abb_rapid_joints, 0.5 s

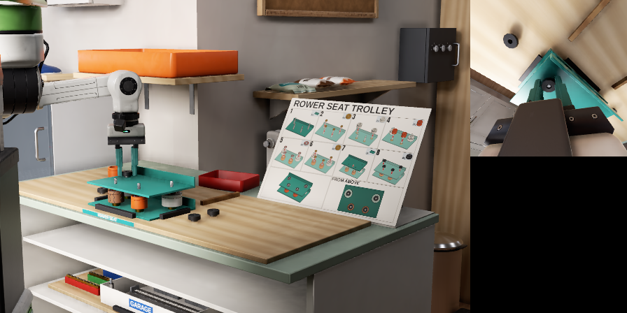R joints -25 80 85 98 -80 -96 -76, 751 -200 90, 0 0 -100, 7 -100 0, 27. Torso joints 427. Base. Camera -1092 -309 449, 98 -9 -17, -9 -100 0
MoveAbsJ [-25.0,79.6,85.0,98.1,-80.3,-96.4,-76.2], vmax, fine, tool0;
g_MoveTo 26.8;
Set_torso [426.9];
Set_base [0.0,0.0,0.0];

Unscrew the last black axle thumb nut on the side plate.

MoveAbsJ [-24.7,75.9,81.3,98.4,-77.1,-100.5,-142.0], vmax, fine, tool0;
g_MoveTo 14.8;
Set_torso [427.9];
